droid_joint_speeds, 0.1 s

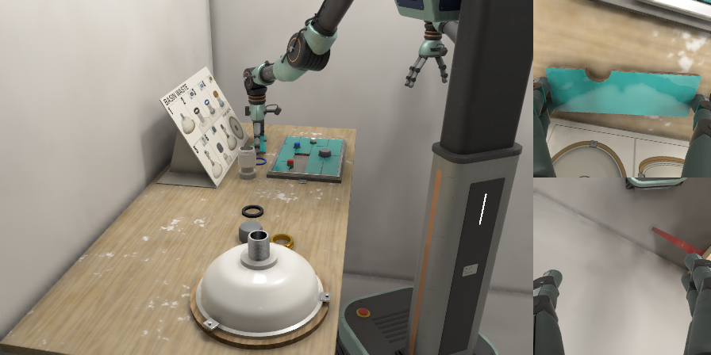R joints 6 0 109 0 -115 -90, 433 -237 203, 0 0 -100, 0 100 0, 126, tips 0 -75 146, 12 74 147, -12 74 147. L joints 25 15 45 14 -71 -31, 515 380 18, 0 -1 -100, -94 34 0, 126, tips 0 81 142, 12 -80 143, -12 -80 143. Torso joints 881. Base. Camera -1005 856 643, 86 -28 -43, -32 -95 -1

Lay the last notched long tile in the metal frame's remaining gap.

[0.00, 0.00, 0.00, 0.00, 0.00, 0.00, 0.00, 0.000, 0.000, 0.000, 0.000, 0.000, 0.000, 0.000, 0.000, 0.000, -0.26, 0.10, 0.84, 0.08, -0.57, 1.24, 0.00, 0.000, 0.000, 0.000, 0.000, 0.000, 0.000, 0.000, 0.000, 0.000, 0.000, 0.000, 0.000, 0.00]
